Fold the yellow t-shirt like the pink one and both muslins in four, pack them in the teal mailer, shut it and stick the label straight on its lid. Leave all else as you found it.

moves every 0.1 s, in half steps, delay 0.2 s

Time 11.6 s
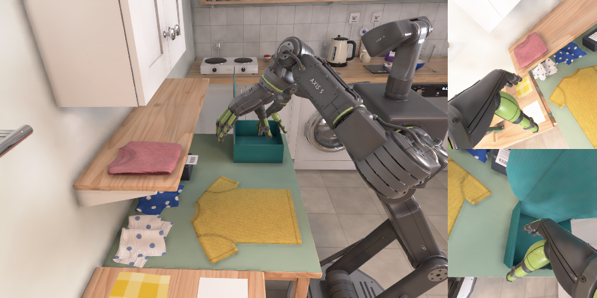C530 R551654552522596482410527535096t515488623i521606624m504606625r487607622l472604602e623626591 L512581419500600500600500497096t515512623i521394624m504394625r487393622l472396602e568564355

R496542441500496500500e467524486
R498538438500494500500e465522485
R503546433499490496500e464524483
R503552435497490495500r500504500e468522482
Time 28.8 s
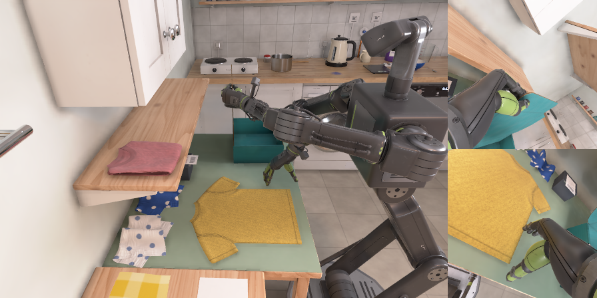C530 R556682500516599499401516504096t515488623i521606624m504606625r487607622l472604602e586635576 L506598559504498600600505496000t516462624i521448626m504448625r487449622l472451609e546588439

L502502514502500499500e508526521
L502500501
hold
L504500499
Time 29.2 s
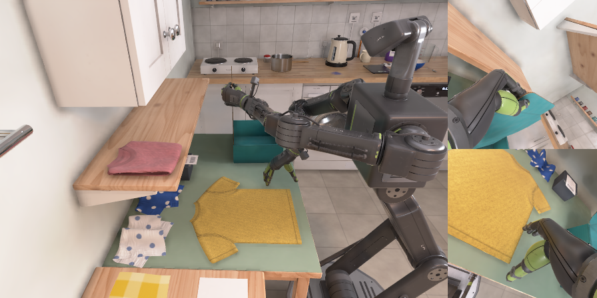C530 R556682500516599499401516504096t515488623i521606624m504606625r487607622l472604602e586635576 L506598565504497600600505497000t516462624i521448626m504448625r487449622l472451609e548595444

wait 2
L503498497
hold
L501498498t497491497i500506498m501502499
hold
Lt498495498i500504499m500501499
L504498499t500499500i499501500m499500500
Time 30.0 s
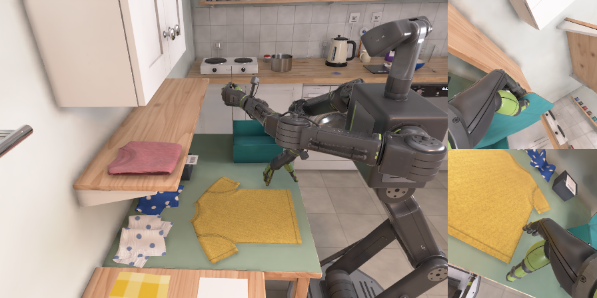C530 R556682500516599499401516504096t515488623i521606624m504606625r487607622l472604602e586635576 L506598565504497600600505496000t516462624i522448626m504448625r487449622l472451609e548595444

L504500499t500502500i499498500m499498500r500498500l500498500e502512506
Lt500504500i500494501m500496500r500496500l500496500e501514504
Lt500507500i500490500m500490500r500488500l500492500
Lt499519500i499480499m500485500r500478500l499479500
Lt499519500i499480499m500482500l500474500
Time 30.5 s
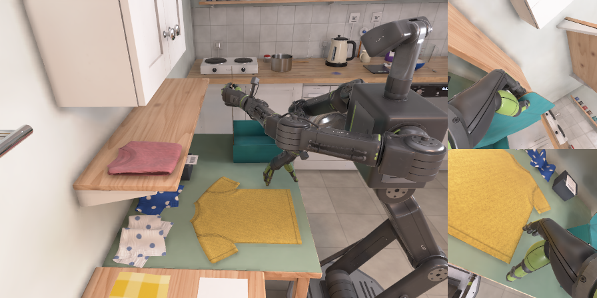C530 R556682501516599499401516504096t515488623i521606624m504606625r487607622l472604602e586636576 L506599565504497600600505496003t516464624i521445627m503446625r487448622l472449609e548597444

Lt499512500i500486499m500485500l500481500
Lr500493500l501490499
hold
hold
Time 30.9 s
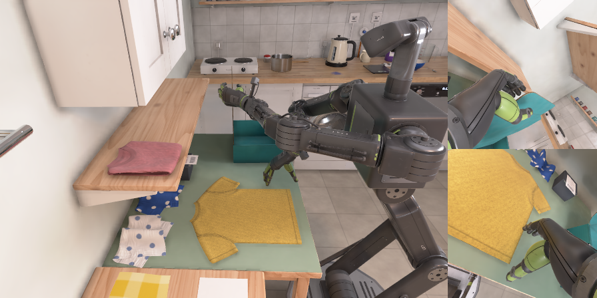C530 R556682500516599499401516504096t515488623i521606624m504606625r487607622l472604602e586636576 L506599565504497600600505496043t515483624i521424626m503426625r487426622l472423610e548597444

Lm501499500
L503496497
hold
Le502510499
L501494498
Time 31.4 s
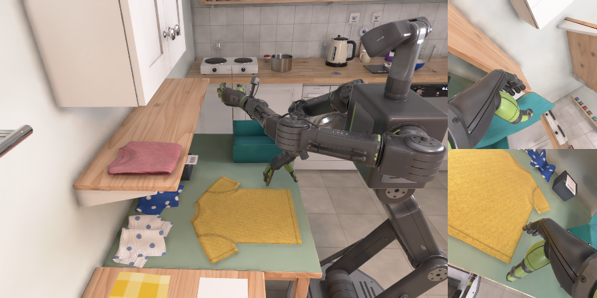C530 R556682500516599499401516504096t515488623i521606624m504606625r487607622l472604602e586636576 L506599565504497600600505496047t515484625i521422625m504422625r487422622l473420609e548597444

Le502512501
hold
L503496497
Le502508501
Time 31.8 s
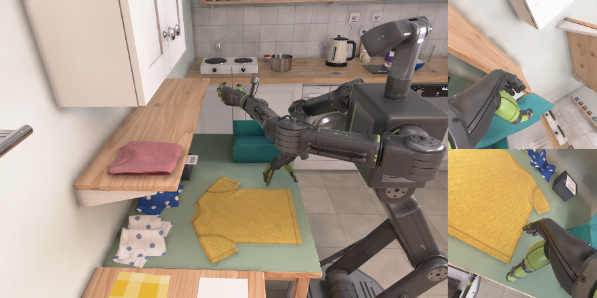C530 R556682500516599499401516504096t515488623i521606624m504606625r487607622l472604602e586636576 L506598565504497600600505496047t515484625i521422625m504422625r487422622l473420609e548598444

hold
hold
hold
hold
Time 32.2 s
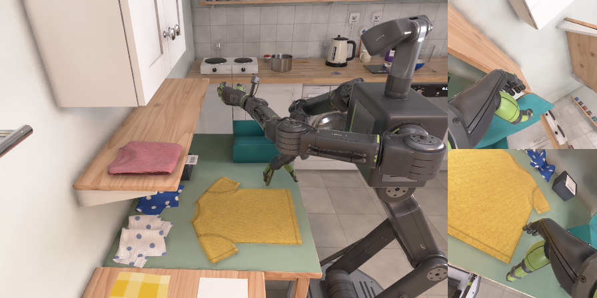C530 R556682500516599499401516504096t515488623i521606624m504606625r487607622l472604602e586635576 L506598565504497600600505496047t515484625i521422625m504422625r487422622l473420609e548599444

hold
L503498495
hold
L503496495
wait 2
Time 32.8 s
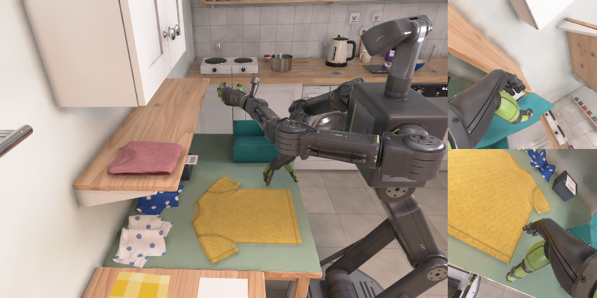C530 R556682500516599499401516504096t515488623i521606624m504606625r487607622l472604602e586635576 L506598565504497600600505496047t515484625i521422625m504422625r487422622l473420609e548600444

Re499498502 L505494474498500501500t500499500i500502500m500502500r500501500l500502500e491448484
L503492449496500501500t500495500m500501500e493382473
L496492431496500501500t500498500i500501500e505362474
L496490422496500499500e507394465
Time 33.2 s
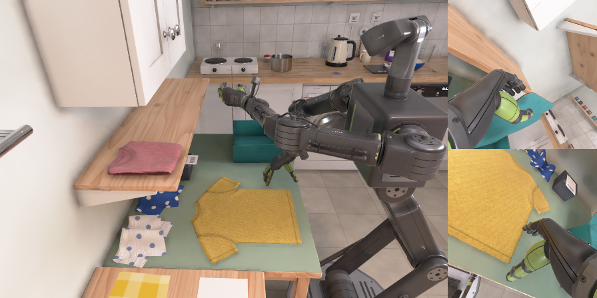C530 R556682501516599499401516504096t515488623i521606624m504606625r487607622l472604602e586635576 L506598562504498600600505496045t515483625i521423625m504423625r487422622l473421609e547595442

L497492420494500500500t500501500e497436445
L499494419494500500500t500501500e490462434
L499492419494500500500e491468430
L499492419494502500500e496470431
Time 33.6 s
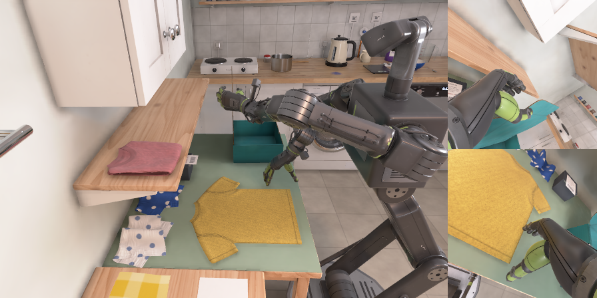C530 R556682500516599499401516504096t515488623i521606624m504606625r487607622l472604602e586635576 L505597546503501600600505496043t515482625i521424625m504423625r487423622l473421609e547572433

L502496425492504502500e496482431
L506504432491508505500e494494433
L510512444489514505500m500501500
L510524454488522508500
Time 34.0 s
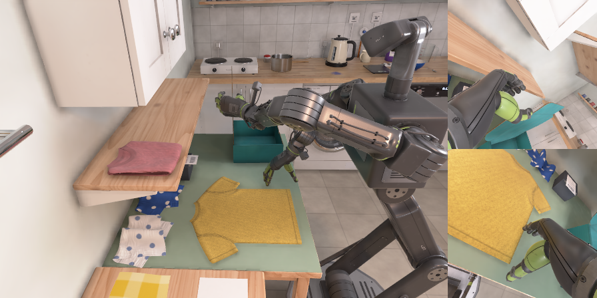C530 R556682500516599499401516504096t515488623i521606624m504606625r487607622l472604602e586635576 L505597529505507600600506495044t515482625i521424625m504423625r487423622l473421609e546566417

L513534463486526508500
L515538471484526510500
L517540477482524511500
L516544483480522512500
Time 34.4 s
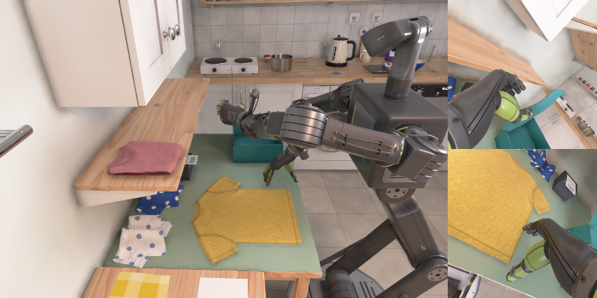C530 R556682500516599499401516504096t515488623i521606624m504606625r487607622l472604602e586635576 L507603520520518596597510478043t515482625i521424625m504424625r487423622l473421609e543570403

L515546486478522512500
L512550491479520514500
L506554490479518514500
L504556493476516513500
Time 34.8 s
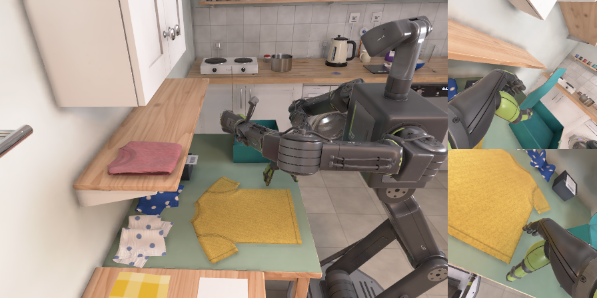C530 R556682501516599499401516504096t515488623i521606624m504606625r487607622l472604602e586635576 L511614516533534588591514461043t515482625i521424625m504424625r487423622l473421609e541583396

L504558491475516513500
L507558496475514515500
L505560497475512515500
L503560495475510515500
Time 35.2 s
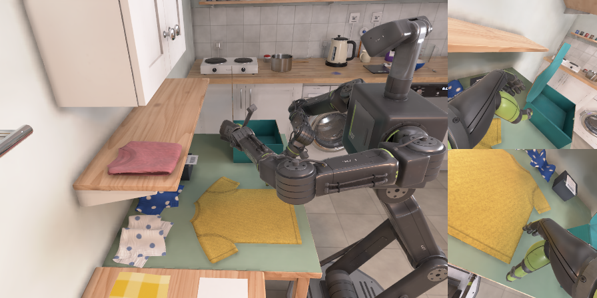C530 R556682500516599499401516504096t515488623i521606624m504606625r487607622l472604602e586635576 L511627515539552576584514447043t515482625i521424625m504424625r487423622l473421609e541601394

L500560494475508515500e497490519
L497560495473506516500
L493558496471504516500
L493558498471502516500
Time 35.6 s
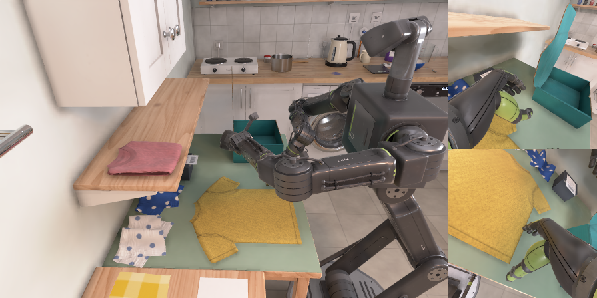C530 R556682500516599499401516504096t515488623i521606624m504606625r487607622l472604602e586635576 L511642513536570562578513439043t515482625i521424625m504424625r487423622l473421609e540602398

L493556498474500517500
L492554500474498517500
L490554503473498516500e501474556
L487550506473496516500e503484557
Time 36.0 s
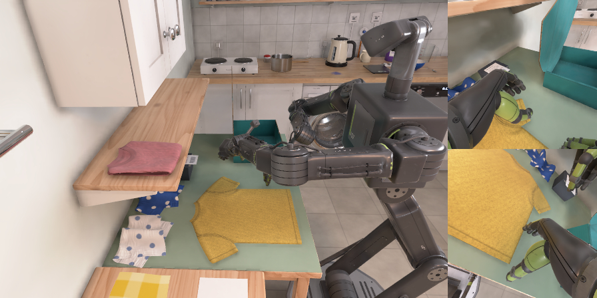C530 R556682501516599499401516504096t515488623i521606624m504606625r487607622l472604602e586635576 L508656513528585545576509436043t515482625i521424625m504424625r487423622l473421609e539598405

L485546506471494516500e504502555
L486546508471494516500e506518552
L486544510473494516500e511526555
L487540512475492515500e511534555
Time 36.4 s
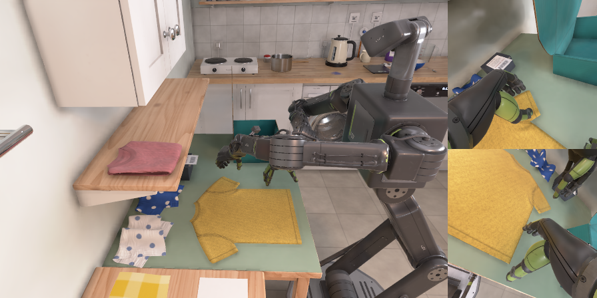C530 R556682501516599499401516504096t515488623i521606624m504606625r487607622l472604602e586635576 L504668514516595526578504437043t515482625i521424625m504424625r487423622l473421609e540595417

L483534515475490515500e516532560
L483536515473488516500e522540565
L487528512477490515500e521538556
L495514505
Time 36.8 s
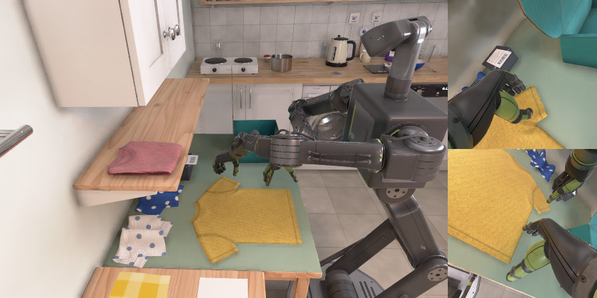C530 R556682500516599499401516504096t515488623i521606624m504606625r487607622l472604602e586635576 L500677516505600508581501442043t515482625i521424625m504424625r487423622l473421609e542601429

hold
hold
hold
R501500498501500502500t500509501i500491501m500491500r500491500l500493504 L501500498
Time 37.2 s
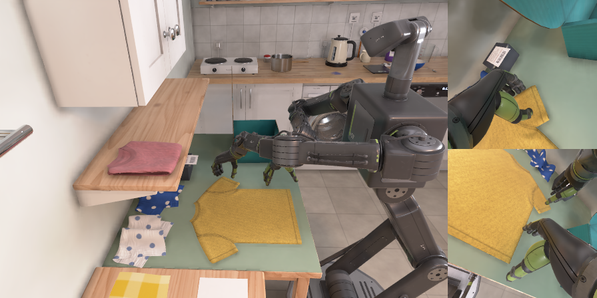C530 R556682501516599499401516504096t515488623i521606624m504606625r487607622l472604602e586635576 L498680517500600500583500445043t515482625i521424625m504424625r487423622l473421609e545606436

R504502499501500504500t500511501i500488501m500488500r500488500l500491505 L502502499
R505504497501500504500t500514501i500487500m500488500r500489500l501491504 L504504501500502500500e503516503
R503502497501500504500t500512500i500489500m500488500r500489500l501490504 L504504499e503522497
R501502498501500504500t500512500i500488500m500488500r500488500l500492502 L501506498500502500500e504522499
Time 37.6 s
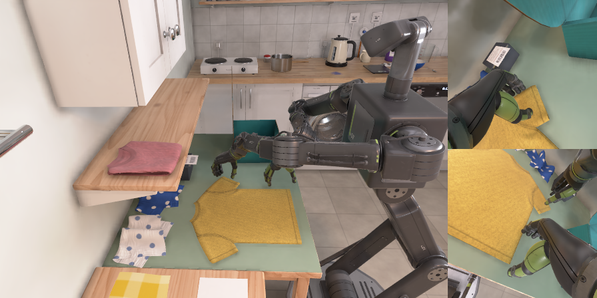C530 R556683500514599499401514504083t515498624i521595625m504596625r487596622l472597606e586636576 L498681518500600500583500445043t515482625i521424625m504424625r487423622l473421609e545606436

R501504498501500504500t500512500i500488500m500488500r500488500l500486501 L499504498e504518501
R503504497501500504500t500501500i500499500m500496500r500493500l500494500 L502504499500502500500e504518501
R503502497500500506500t500510500i500496500m500498500r500494500l500495500 L502504499e503516505
R503502497t500503500i500496500m500495500r500496500l500497500 L502504499500502500500e505516503
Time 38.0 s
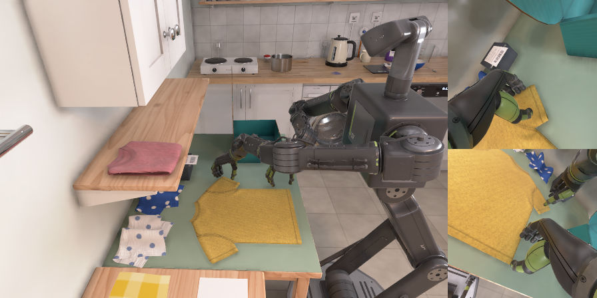C530 R556684500511599500401511504054t515512625i521580625m504582625r487582622l473582609e587636575 L498682518500600500582500443043t515482625i521424625m504424625r487423622l473421609e545610435

R503504497501500504500t500503500r500497500l500497500 L502502499e505516503
R503504495501500504500t500506499i500496499m500498499 L502504499501502502500e503516505
R503504495502500506500t501520496i500490498m500496499 L502506499e505516503
R503502497t500505499i500497500m500498500 L502502499500502500500e505516503
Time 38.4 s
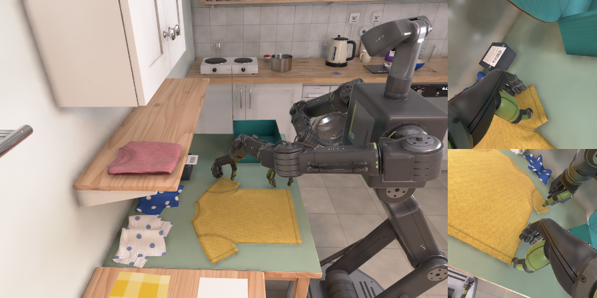C530 R556685500508600500400508504046t515516625i521577625m504577625r487577622l472579609e588637575 L498684518500600500582500442043t515482625i521424625m504424625r487423622l473421609e546613435

R503502497499500504500t500493501i500503501m500500501 L502502499e507516502
R503502497499500504500 L502504499500502500500e506516507
R503504497501500504500 L502504499e506514507
R503504497501500504500 L502504499500502500500e507512502
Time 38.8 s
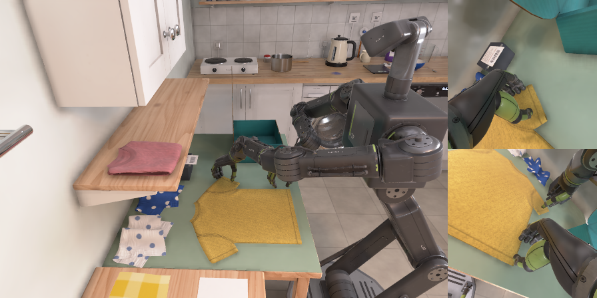C530 R556686500505600500400505504039t515521624i521574625m504576625r487577622l472579609e588639575 L498685518500600500581500441043t515482625i521424625m504424625r487423622l473421609e547616435

R503504497501500504500 L502504499e507514504
R501502498502500506500 L502504499501502502500e505514505
R501502498 L501504498e505514503
R503502497501500502500
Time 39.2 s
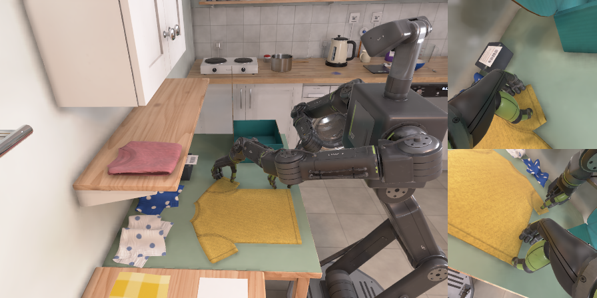C530 R557687499502600500400502504044t515517624i521576625m504576626r487577622l472579609e589639575 L498686519500600500580500440043t515482625i521424625m504424625r487423622l473421609e548619436

L501498498
hold
hold
hold
hold
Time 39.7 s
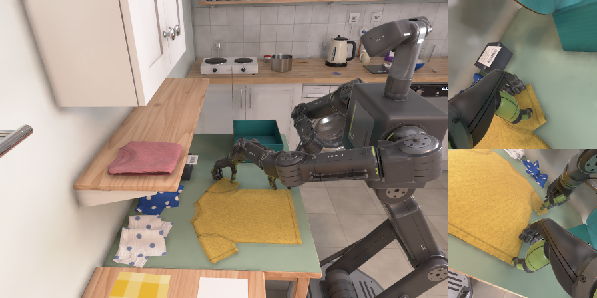C530 R557688499500600501400500504044t515517624i521576625m504576626r487577622l472579609e590640574 L497687519499600500580500440043t515482625i521424625m504424625r487423622l473421609e548621436

R501496496
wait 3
R502500499 L501498498
R502502499 L501502498
R501504498 L501504498
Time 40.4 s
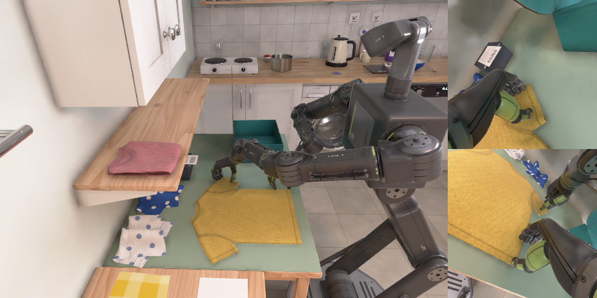C530 R557687499500600501400500504044t515517624i521576625m504576626r487577622l472579609e589640574 L497687519499600500580500440043t515482625i521424625m504424625r487423622l473421609e548621436

R501506498 L503504497
R501506498 L503504497
R501504498 L503504497
R501504498 L502504499
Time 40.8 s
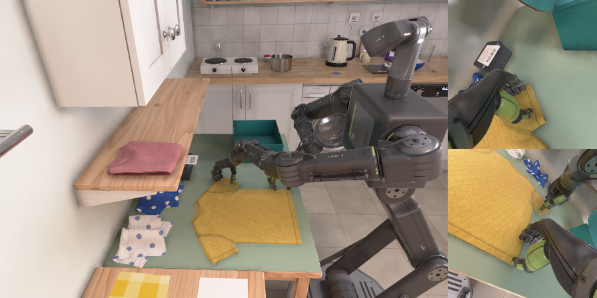C530 R557689499500600501400500504044t515517624i521576625m504576626r487577622l472579609e590641574 L497689519499600500580500440043t515482625i521424625m504424625r487423622l473421609e549622436

R502504499 L502504499
R502504499 L503504497
R502504499 L503504497m500499500
R501504498
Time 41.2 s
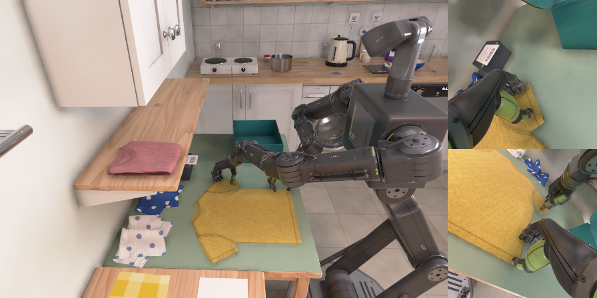C530 R557690499500600501400500504044t515517624i521576625m504576626r487577622l472579609e590641574 L497689519499600500580501440043t515483625i521424625m504425625r487423622l473421609e549622437

R501504498 Lm499499500
Ri500501500 L501506498
R502504499
Lm500499501
hold
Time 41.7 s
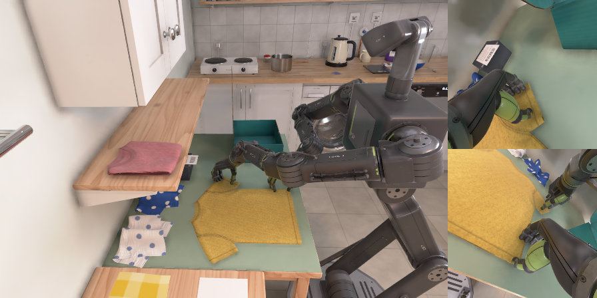C530 R557690499500600500400500504044t515517624i521576625m504576626r487577622l472579609e590641574 L497689519499600500580501440043t515483625i521424625m504424625r487423622l473421609e549622437

Lt501500500
R500504500t500505500i500495500m500494500r500495500l500495500 L503504497t501495500i500505500m500505500r500505500l500506500
R498504501
R498504499i500495500m500494500r500495500l500495500 Lt500495500i500505500m500505500r500505500l500506500
R498504499t500505500i500495500m500494500r500494500l500495500 Lt500495500i500505500m500505500r500505500l500505500
R498504499i500495500m500494500r500494500l500495500 Lt500495500i500505500m500505500r500505500l500505500
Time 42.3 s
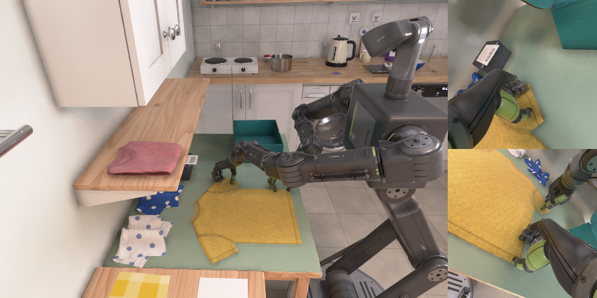C530 R556690499500600500400500504039t515519624i521573625m504572626r487573622l472575609e590641574 L497689519499600500580501440038t515480625i521427625m504428625r487427622l473426609e549622437

R498504501t500505500i500495500m500494500r500494500l500495500 Lt500495500i500505500m500505500r500505500l500505500
R496504501t501505500i500495500m500494500r500494500l500495500 Lt500494500i500505500m500505500r500505500l500505500
R496504501t501506500i500495500m500494500r500494500l500495500 Lt500494500i500505500m500505500r500505500l500505500
R498504499t501506500i500494500m500494500r500494500l500495500 Lt501493499i500505500m500505500r500505500l500505500
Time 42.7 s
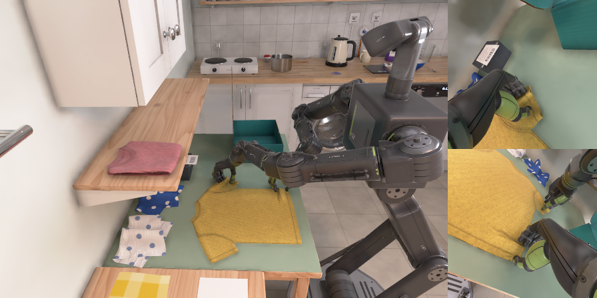C530 R556690499500600500400500504030t514522625i521568625m504565626r487566622l472569609e590641574 L497689519499600500580501440029t515477625i521432625m504434625r487433622l473432609e549622437

R498504499t500506500i500494500m500494500r500494500l500495500 Lt501493499i500505500m500505500r500506500l500505500
R496504501t500507500i500494500m500494500r500494500l500495500 Lt501494500i500505500m500505500r500506500l500505500
R496504501t500507499i500494499m500493499r500494500l500495500 Lt500495500i500505500m500505500r500506500l500505500
R498504501t500507499i500493499m500493499r500494500l501495500 Lt500495500i500505500m500505500r500506500l500505500
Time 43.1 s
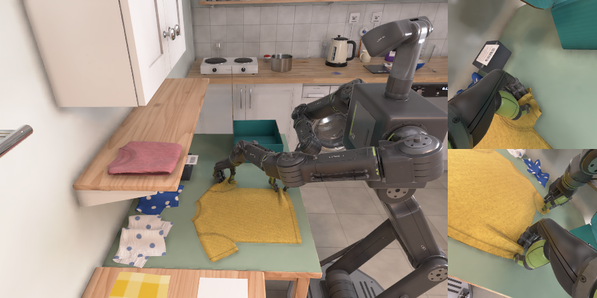C530 R555690499500600500400500504018t515526625i521561626m504558626r487559622l472562609e590641574 L497689519499600500580501440016t515470624i521438625m504440625r487439622l473439609e549622437

R498502499t501507500i500494500m500494500r500494499l501495500 Lt500494500i500505500m500505500r500506500l500505500
R498502499i500495500m500495500r500494499l500495500 Lt500494500i500505500m500505500r500506500l500505500
R498504499t500506500i500494500l500495500 Lt500493499i500506500m500505500r501506500l500505500
Rt500504499i500494499r500498500l500495500 L501504496t500491499i500506499m500505500l500504500
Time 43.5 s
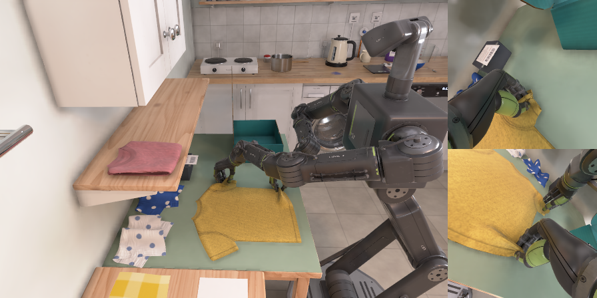C530 R554690499500600500400500504005t515533625i521555626m504550626r487551622l473556609e589641574 L497689519499600500580501440006t515466625i521444626m504446625r487447622l472445609e549622437

R500504500t500506499i500497500 Lt500491499i500507498m500505500
R500504500t502520493i499491496m501494496 Lt501488497i500506498m500503499
Rt504534485i498484492m501490494 Lt503473489i499514494m501507496
Rt506543477i498480489m501487492 Lt505460480i497521490m502511494
